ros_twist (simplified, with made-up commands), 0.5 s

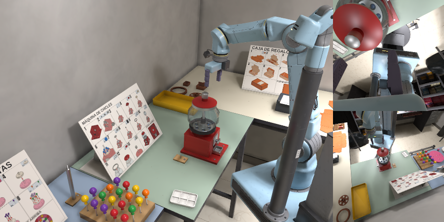R 447 152 357, 1 1 -100, 36 -93 0, 72. Base. Camera -616 843 918, 80 -33 -50, -38 -92 0

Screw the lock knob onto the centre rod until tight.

twist: {linear: {x: 0.035, y: -0.233, z: 0.008}, angular: {x: 0.00, y: 0.00, z: 0.00}}
gripper: {position: 0.072}
cmd_vel: {linear: {x: 0.000, y: 0.000}, angular: {z: 0.000}}
